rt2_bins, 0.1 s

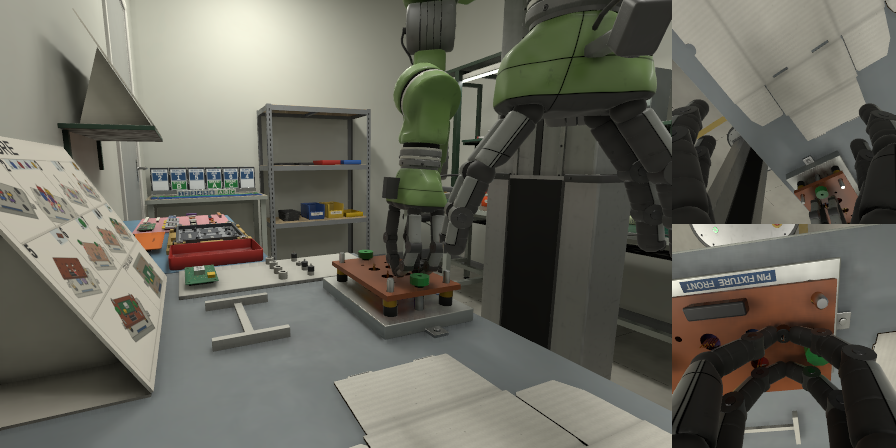R 349 128 73, 8 -1 -100, 9 100 0, 7, tips 19 -11 146, 18 11 145, -18 6 146, -18 -4 146. L 404 398 174, 0 0 -100, 83 -56 0, 126, tips 18 74 147, 18 -74 147, -18 -74 147, -18 74 147. Base. Camera 661 585 228, -38 -91 -16, -92 39 -1

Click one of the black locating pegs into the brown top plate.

0 128 128 124 128 128 128 255 128 128 128 128 128 128 128 128 128 128 128 128 128 128 128 128 128 128 0 128 128 128 128 128 128 128 128 128 128 128 128 128 128 128
